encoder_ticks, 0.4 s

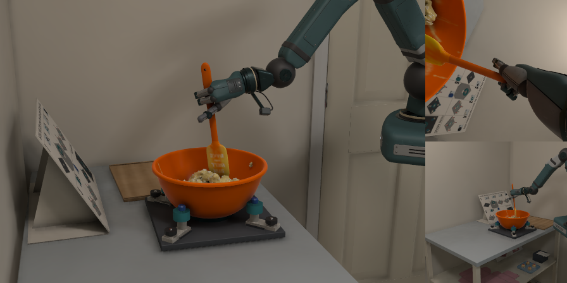R joints -37 24 118 -41 -70, 594 366 304, 94 -1 -35, 6 99 15, 0, tips 64 96 80, 22 46 55, 5 45 55. Torso joints 712. Base. Camera 29 1611 606, 36 -89 -28, -93 -38 0
1629,2325,3387,1577,1248,0,64,96,80,22,46,55,5,45,55,712,0,0,2048

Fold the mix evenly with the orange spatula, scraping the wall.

1630,2324,3387,1577,1250,0,64,95,80,23,49,54,5,48,52,712,0,0,2048
